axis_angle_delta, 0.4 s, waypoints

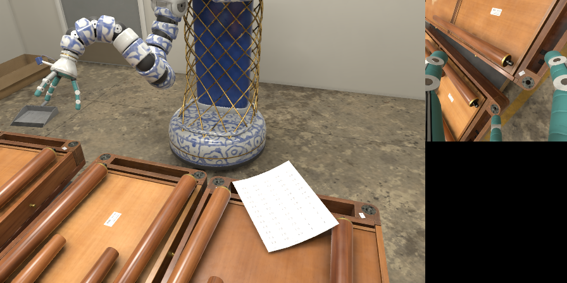R 764 -372 303, 65 -11 -75, -76 -1 -65, 142, tips 0 -82 147, 71 41 147, -71 41 147. Camera 1622 521 834, -79 -27 -55, -31 95 -2

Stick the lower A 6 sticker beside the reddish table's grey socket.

done
